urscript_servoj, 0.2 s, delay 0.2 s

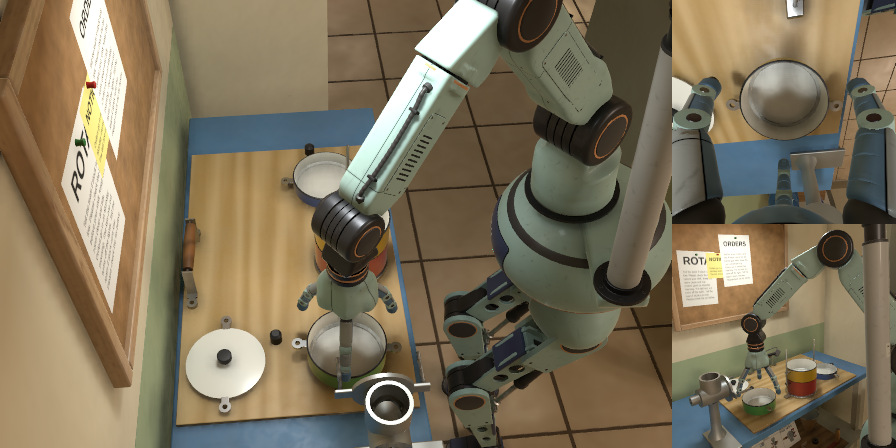R joints -41 25 105 -8 45 -105, 350 314 94, 0 -1 -100, -88 48 0, 142, tips 0 -82 147, 71 41 147, -71 41 147. Torso joints 279. Base. Camera 334 947 1095, 3 -64 -76, -100 -5 0
servoj([-0.7195, 0.4343, 1.8387, -0.1325, 0.7804, -1.8265])
rq_move(0)
set_thumb([0.000, -0.082, 0.147])
set_index([0.071, 0.041, 0.147])
set_middle([-0.071, 0.041, 0.147])
set_torso([0.279])
set_base([0.000, 0.000, 0.0000])

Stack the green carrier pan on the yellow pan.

servoj([-0.7185, 0.4761, 1.8439, -0.1371, 0.7347, -1.8164])
set_middle([-0.071, 0.041, 0.146])
